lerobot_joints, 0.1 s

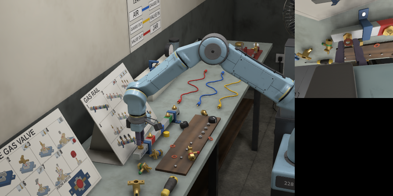R joints 84 52 10 77 -26 60 1, 187 -605 80, 0 0 -100, -100 -2 0, 21. Torso joints 530. Base. Camera 1588 69 925, -84 -38 -39, -39 92 -5
{"j1.pos": 83.8, "j2.pos": 51.7, "j3.pos": 10.1, "j4.pos": 77.3, "j5.pos": -26.2, "j6.pos": 60.5, "j7.pos": 1.4, "grip.pos": 29, "t1.pos": 529.7, "forward.pos": 0.0, "left.pos": 0.0, "turn_left.pos": 0.0}

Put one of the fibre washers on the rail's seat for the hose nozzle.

{"j1.pos": 83.8, "j2.pos": 51.9, "j3.pos": 10.0, "j4.pos": 77.4, "j5.pos": -26.1, "j6.pos": 60.2, "j7.pos": 1.5, "grip.pos": 26, "t1.pos": 529.6, "forward.pos": -0.1, "left.pos": 0.0, "turn_left.pos": 0.0}
